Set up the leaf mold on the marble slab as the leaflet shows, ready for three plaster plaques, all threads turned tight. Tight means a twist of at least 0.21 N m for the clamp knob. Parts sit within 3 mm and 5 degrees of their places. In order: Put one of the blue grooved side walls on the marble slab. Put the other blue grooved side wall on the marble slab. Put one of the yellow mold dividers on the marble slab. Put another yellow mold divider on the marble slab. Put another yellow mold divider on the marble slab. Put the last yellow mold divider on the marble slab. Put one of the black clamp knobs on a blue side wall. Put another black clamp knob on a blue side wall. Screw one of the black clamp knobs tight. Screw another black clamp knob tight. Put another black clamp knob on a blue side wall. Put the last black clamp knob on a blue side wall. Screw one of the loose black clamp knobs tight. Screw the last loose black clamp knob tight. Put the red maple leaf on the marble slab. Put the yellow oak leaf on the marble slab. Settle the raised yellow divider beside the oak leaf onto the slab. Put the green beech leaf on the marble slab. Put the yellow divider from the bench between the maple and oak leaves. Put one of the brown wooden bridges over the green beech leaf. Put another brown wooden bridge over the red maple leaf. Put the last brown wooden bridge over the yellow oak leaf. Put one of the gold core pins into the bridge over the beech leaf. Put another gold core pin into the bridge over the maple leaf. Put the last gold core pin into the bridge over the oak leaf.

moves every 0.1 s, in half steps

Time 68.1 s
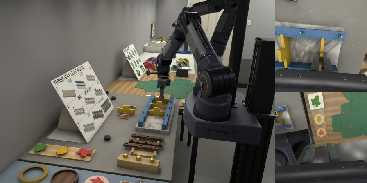C518 R579567681500600500526500596034e627491621 L538631622500600500522500598007e558517570

hold
L500500497500500500510
L501500498500500500509
hold
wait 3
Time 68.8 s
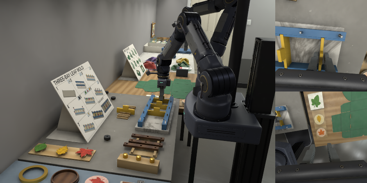C518 R579567681500600500526500596034e626491621 L538631622500600500522500598016e558518570

L500498497
hold
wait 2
L501468498
L498440496500500500508
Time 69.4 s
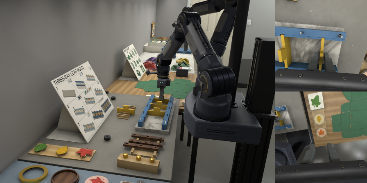C518 R579567681500600500526500596034e627491621 L538631622500600500522500598016e558516569

L475436480
L450452460
L422476441500502500500
L408490432
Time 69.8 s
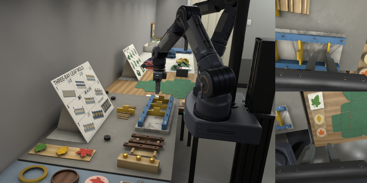C518 R579567681500600500526500596034e627491621 L531620617500600500522500597024e554510561

L399498428500504500500
L398498426
L402500427500502500500
L399500425500502500500
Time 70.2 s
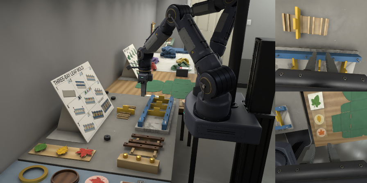C518 R579567681500600500526500596034e626491621 L508619601500600500525500597024e542509552

L402500427500504500500
L411502435
L431508448
L456516465
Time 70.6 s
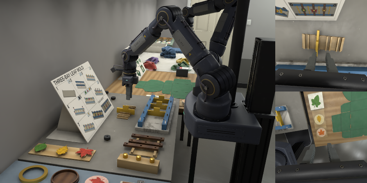C518 R579567681500600500526500596034e626491621 L491620589501600500526500596024e531512545

L478514483
hold
hold
hold
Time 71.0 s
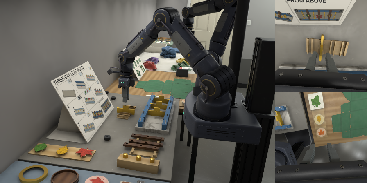C518 R579567681500600500527500596034e626491621 L486622586500600500526500596024e529513544

L504514498
L503532500
L501542498
L501540498
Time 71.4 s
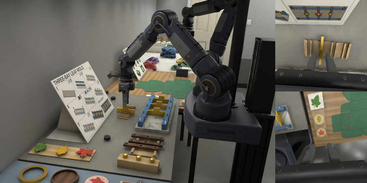C518 R579567681500600500526500596034e626491621 L486629586500600500526500597024e528516546

L502540497
L504534498
L501520498
L501506498
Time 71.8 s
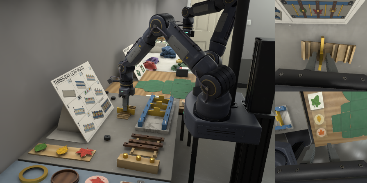C518 R579567681500600500526500596034e626491621 L487635586500600500526500596024e525520548

hold
L502498497500502500476
L501498498
hold
hold
